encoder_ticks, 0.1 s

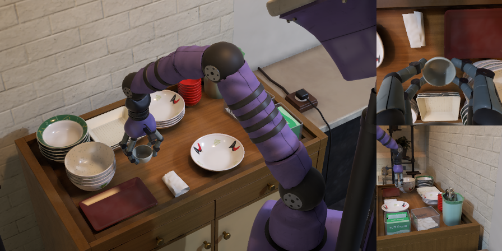R joints 19 33 -2 98 2 50 -66, 537 -177 780, 0 0 -100, 71 71 0, 43, tips 19 -29 147, 18 29 146, -18 29 146, -18 -29 146. Torso joints 374. Camera 53 1100 2065, 19 -73 -66, -97 -24 -2
2259,2419,2021,3158,2065,2614,1292,43,19,-29,147,18,29,146,-18,29,146,-18,-29,146,374

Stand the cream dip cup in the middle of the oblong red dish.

2201,2426,2027,3146,2063,2619,1358,39,19,-28,146,18,27,146,-18,27,146,-18,-27,146,374
